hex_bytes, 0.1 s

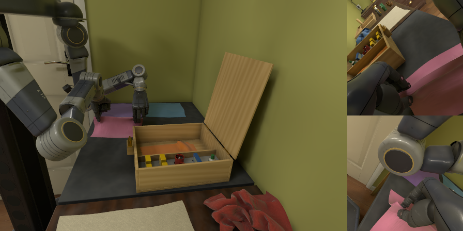R -330 405 847, 0 100 0, -13 0 99, 0, tips 15 38 125, 16 52 126, 6 45 63, -10 43 56, -22 41 51. L -154 416 864, 0 100 0, -13 0 99, 0, tips 15 -34 124, 24 -48 125, 6 -48 125, -10 -41 57, -21 -40 52. Base. Camera 469, 2 40 92, 100 -5 0

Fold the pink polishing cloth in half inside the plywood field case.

7FD7FF791800800800FFF8008008008008008008008008008008008008008008007FE80278C800800800FFF8008008008008008008008008007F47FA802800800800800800800
